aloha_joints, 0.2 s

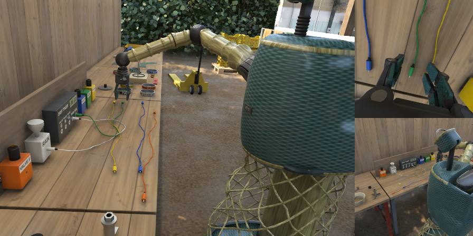R joints 136 71 20 85 -75 -67 102, 666 -748 58, 0 -3 -100, 99 -16 1, 56. Torso joints 600. Base. Camera 705 879 575, -23 -90 -37, -97 21 9
[2.370, 1.245, 0.357, 1.478, -1.312, -1.167, 1.775, 0.50, 0.600, 0.000, 0.000, 0.000]

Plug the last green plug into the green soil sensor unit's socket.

[2.367, 1.245, 0.357, 1.475, -1.310, -1.164, 1.771, 0.50, 0.600, 0.000, 0.000, 0.000]
